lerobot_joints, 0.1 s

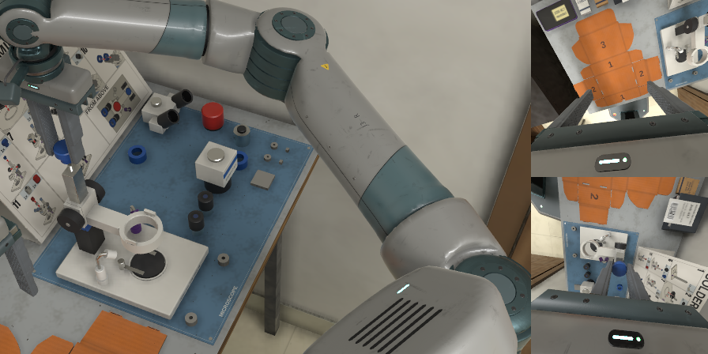R joints 96 32 -81 72 91 -103 -60, 725 -252 1071, 0 0 -100, 98 18 0, 32. L joints 97 18 -78 95 -82 104 -102, 589 32 1092, 0 0 -100, 0 -100 0, 128. Torso joints 696. Base. Camera 31 258 1969, 35 -54 -77, -84 -55 0
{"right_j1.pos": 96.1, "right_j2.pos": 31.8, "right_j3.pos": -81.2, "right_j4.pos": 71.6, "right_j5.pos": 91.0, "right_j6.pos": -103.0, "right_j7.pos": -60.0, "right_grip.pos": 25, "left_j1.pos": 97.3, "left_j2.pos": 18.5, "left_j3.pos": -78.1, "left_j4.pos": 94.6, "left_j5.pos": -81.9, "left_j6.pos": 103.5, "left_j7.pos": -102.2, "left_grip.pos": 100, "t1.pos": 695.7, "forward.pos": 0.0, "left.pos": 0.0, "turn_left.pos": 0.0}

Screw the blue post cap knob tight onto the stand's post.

{"right_j1.pos": 95.8, "right_j2.pos": 31.9, "right_j3.pos": -81.2, "right_j4.pos": 72.0, "right_j5.pos": 90.8, "right_j6.pos": -102.7, "right_j7.pos": -59.8, "right_grip.pos": 0, "left_j1.pos": 97.3, "left_j2.pos": 18.5, "left_j3.pos": -78.1, "left_j4.pos": 94.6, "left_j5.pos": -81.9, "left_j6.pos": 103.5, "left_j7.pos": -102.2, "left_grip.pos": 100, "t1.pos": 695.6, "forward.pos": 0.0, "left.pos": 0.0, "turn_left.pos": 0.0}
